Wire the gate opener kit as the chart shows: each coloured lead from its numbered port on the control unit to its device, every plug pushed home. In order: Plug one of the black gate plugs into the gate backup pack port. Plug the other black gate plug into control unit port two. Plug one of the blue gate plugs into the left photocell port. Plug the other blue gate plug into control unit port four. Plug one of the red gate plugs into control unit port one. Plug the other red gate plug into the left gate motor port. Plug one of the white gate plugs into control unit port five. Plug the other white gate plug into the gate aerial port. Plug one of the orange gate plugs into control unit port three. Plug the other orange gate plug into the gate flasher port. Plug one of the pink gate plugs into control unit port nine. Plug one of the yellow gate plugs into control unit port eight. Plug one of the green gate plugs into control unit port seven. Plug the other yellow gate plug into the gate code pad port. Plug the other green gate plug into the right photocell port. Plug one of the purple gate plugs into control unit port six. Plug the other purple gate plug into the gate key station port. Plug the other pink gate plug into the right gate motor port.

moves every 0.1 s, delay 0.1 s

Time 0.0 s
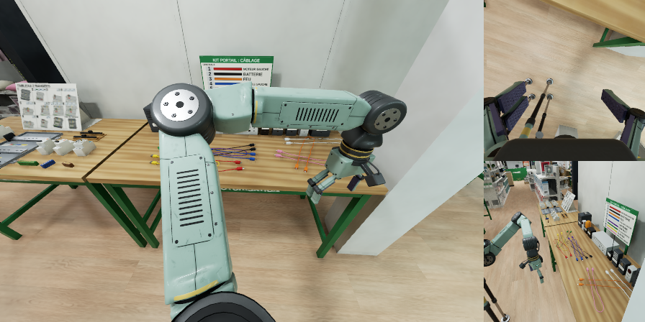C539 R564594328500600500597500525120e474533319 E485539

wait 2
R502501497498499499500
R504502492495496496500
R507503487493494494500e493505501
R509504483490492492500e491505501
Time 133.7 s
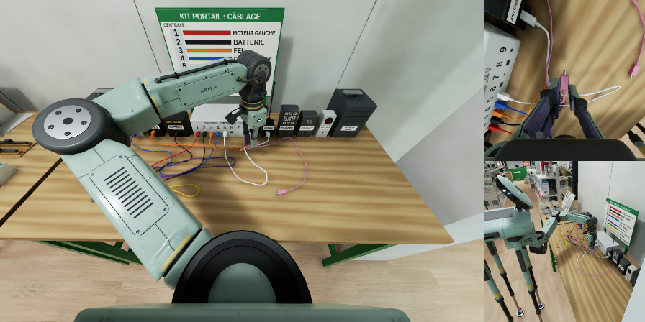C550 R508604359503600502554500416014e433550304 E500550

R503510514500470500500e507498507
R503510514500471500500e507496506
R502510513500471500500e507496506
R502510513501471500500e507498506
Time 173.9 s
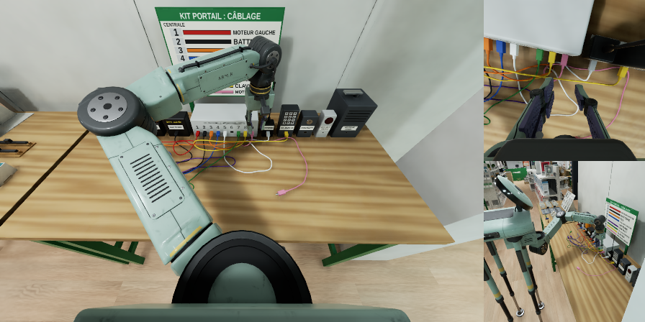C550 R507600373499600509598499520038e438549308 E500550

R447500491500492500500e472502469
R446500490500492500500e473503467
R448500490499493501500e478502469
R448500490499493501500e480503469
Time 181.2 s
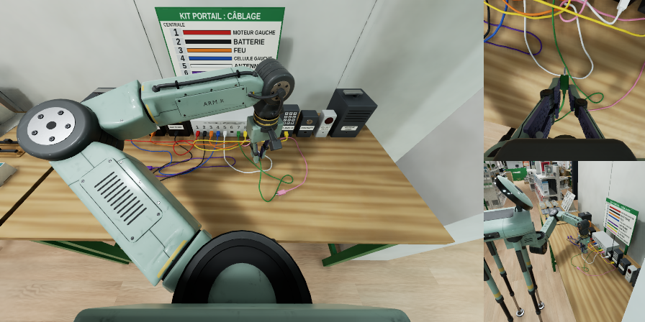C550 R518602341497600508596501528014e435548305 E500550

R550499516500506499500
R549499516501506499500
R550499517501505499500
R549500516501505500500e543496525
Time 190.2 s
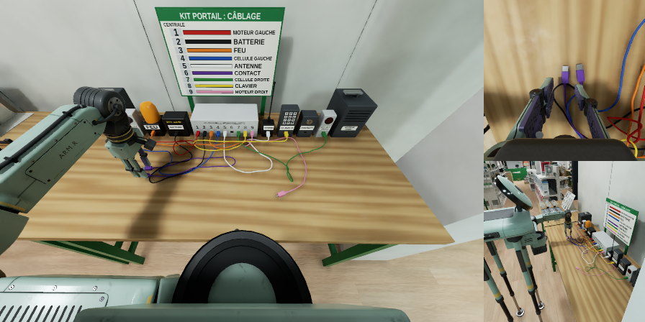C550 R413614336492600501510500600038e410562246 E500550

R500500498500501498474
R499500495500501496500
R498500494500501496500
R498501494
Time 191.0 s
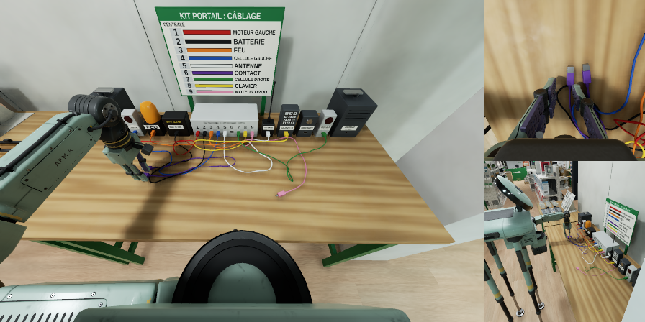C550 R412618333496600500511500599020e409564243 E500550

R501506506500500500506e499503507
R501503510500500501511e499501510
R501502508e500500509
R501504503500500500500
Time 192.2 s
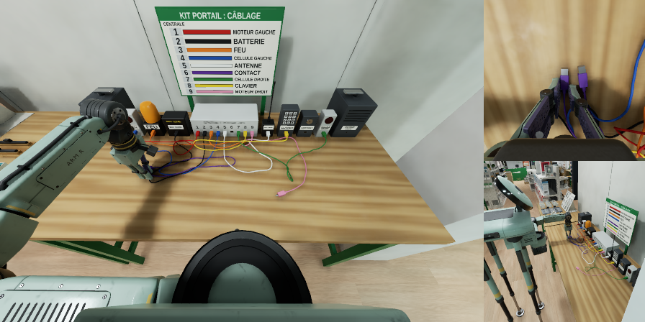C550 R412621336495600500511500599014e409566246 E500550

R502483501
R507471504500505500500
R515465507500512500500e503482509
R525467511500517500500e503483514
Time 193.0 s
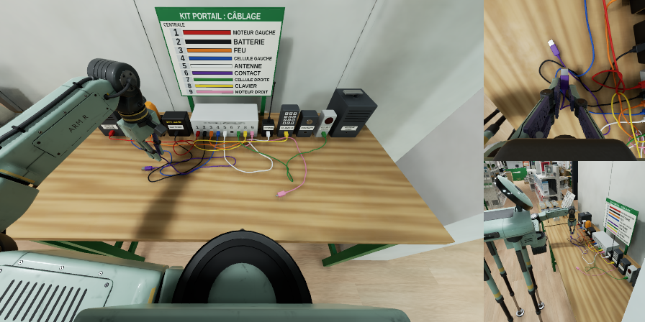C550 R434600346495600502552500585014e411556258 E500550

R544497520500522500500
R545499521500522499500e506499532
R545500520500522499500e508498532
R545500520501522500500e509500533
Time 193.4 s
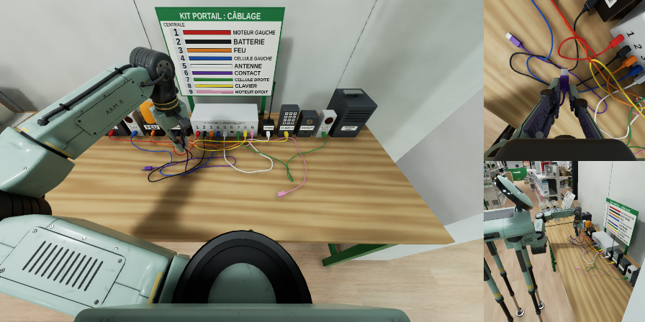C550 R451600353497600503575500567014e414555272 E500550

R546501520501522500500e512500536
R544504520500522500500
R545508520500523500500
R542515519501522500500
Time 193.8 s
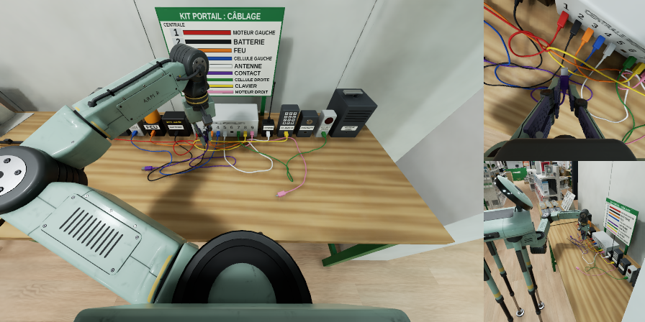C550 R471601362497600504593501538014e420557288 E500550

R539520519501521499500e514512531
R534523519501520499500e514512528
R529524520501519500500e514512526
R517520520501514500500e512510520
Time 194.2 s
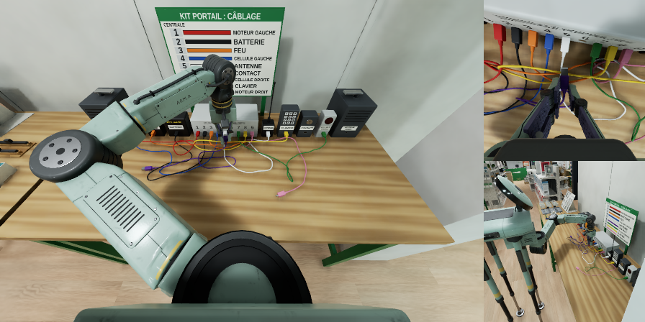C550 R487612371499600505600501505014e426562300 E500550

R507514518500510499500
R502508514
R500504508501502500500
R500502503
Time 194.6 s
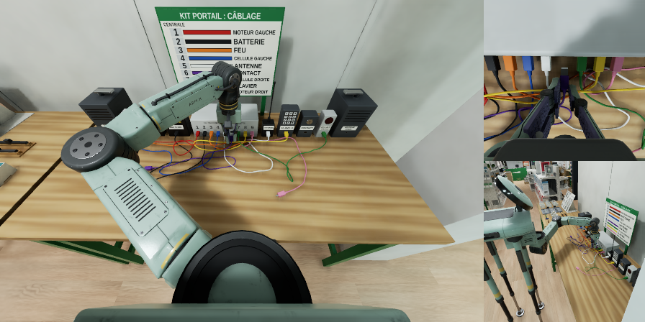C550 R488615376500600506600500498014e429564305 E500550

hold
hold
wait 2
R499499505
R499500508
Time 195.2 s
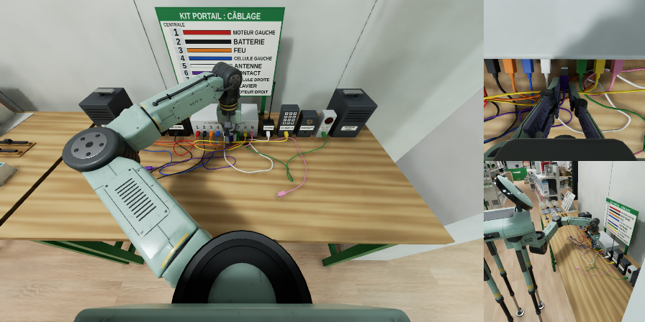C550 R488615377500600506600500498014e429565305 E500550

R499500509
R500500508
R500500507
R500500507
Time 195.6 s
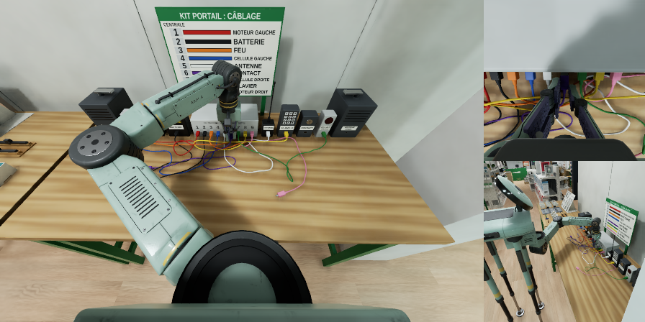C550 R488615380500600506600500498014e431565307 E500550

R500500507
R500500507
R500500509
R500500509
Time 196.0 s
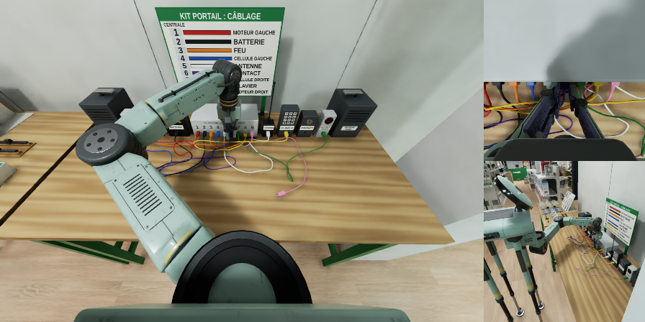C550 R488615383500600505600500498014e433565309 E500550

R500500509
R500500510
hold
R500500505
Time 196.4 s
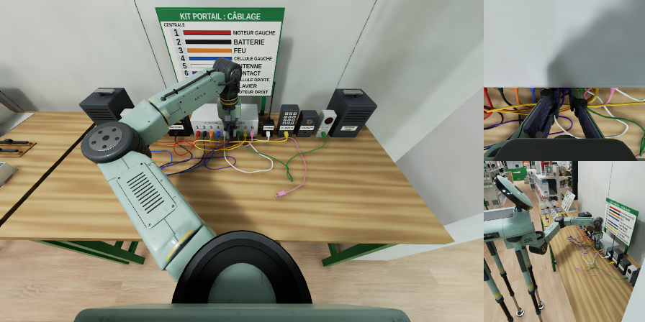C550 R488615384500600504600500498014e434565311 E500550

R500500503
R500500501
R500500500
R500500499
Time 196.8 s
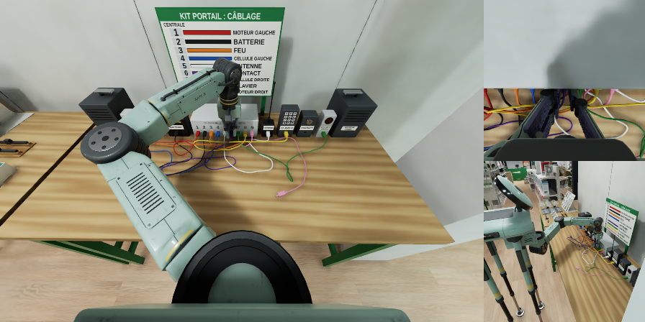C550 R488615384500600505600500499014e433565309 E500550

hold
hold
R500499499500500500510
R500499499500500500505
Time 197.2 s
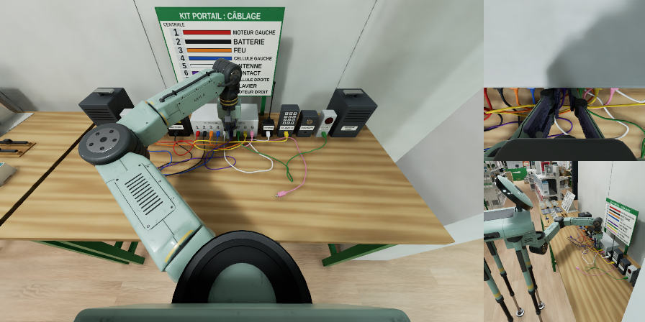C550 R488615384500600506600500498015e433566309 E500550

hold
hold
R500495499e501494500
R500485498e501490499
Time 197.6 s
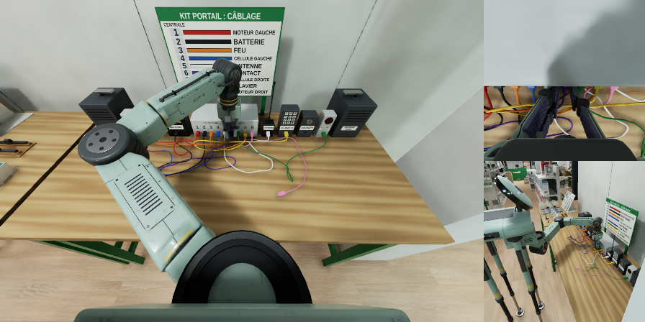C550 R488615383500600506600500498019e433565309 E500550

R496473495500496500500e500485496
R489465491500490500500e496482490
R478469485500484500519e490482482
R465481480500480500500e482488473
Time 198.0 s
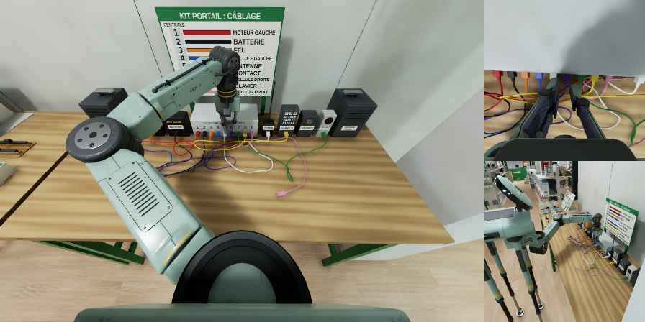C550 R483602380499600507599500512020e430558304 E500550

R456492478500476500500e478494467
R454498477500475500500e478497465
R453500476500475500500e480498464
R453500476500475500500e482498464
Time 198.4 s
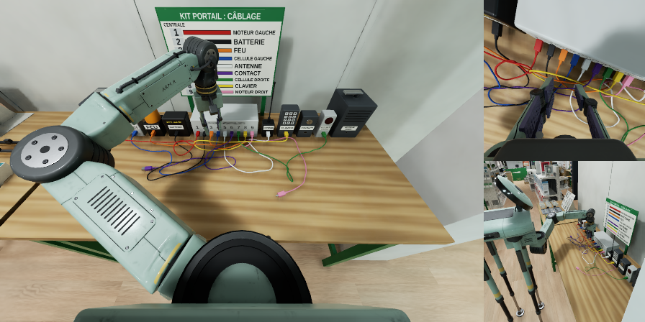C550 R466600371497600507591500542038e421556289 E500550

R453500477500475500500e485498465
R454500477500476500500e487498466
R453502477499475500500e489499467
R455504478499475501500e491500469
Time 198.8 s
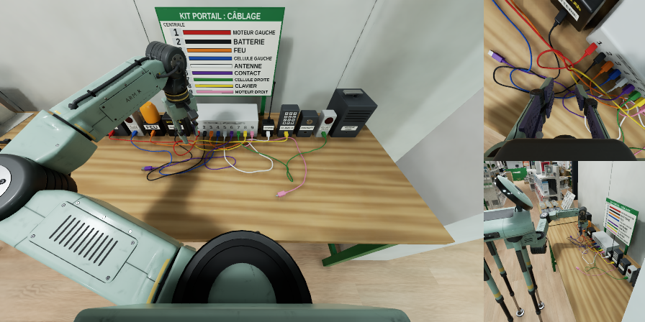C550 R446600361495600506569499572038e415555274 E500550

R455510478500475501500e492502469
R457516479500476501500e493504472
R460520480500476501500
R463522481500475501500
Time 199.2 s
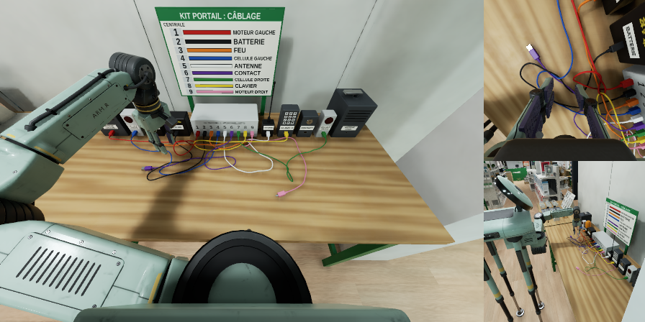C550 R424606351492600503533500594038e411557261 E500550

R470520485500477500500
R476516489500478501500
R483511491500481501500e499501491
R490506494500486500500e500498496
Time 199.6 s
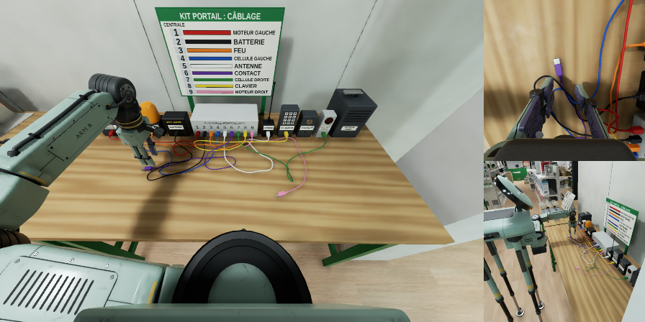C550 R414613345492600500501500600038e410560256 E500550

R494503497500491500500
hold
hold
hold
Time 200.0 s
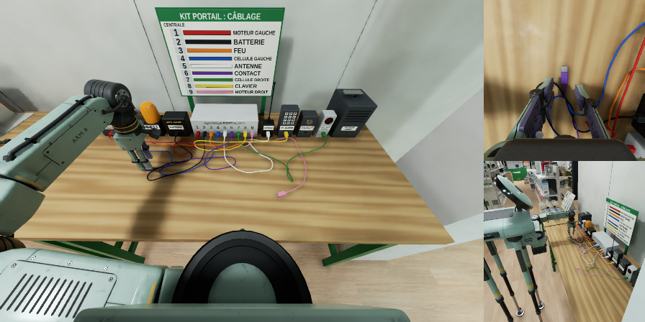C550 R412614345492600500494500600038e410560255 E500550

hold
R500500500
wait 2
R500507500500499499485
R500514500500499498500
R500517500500499497500
R499516500500499497500
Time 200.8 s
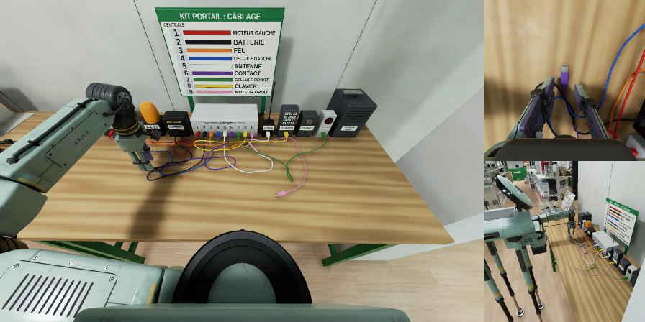C550 R412618345494600500493500600029e409563255 E500550

R499511500
R500506500500500500477
R501503500500500500500
hold
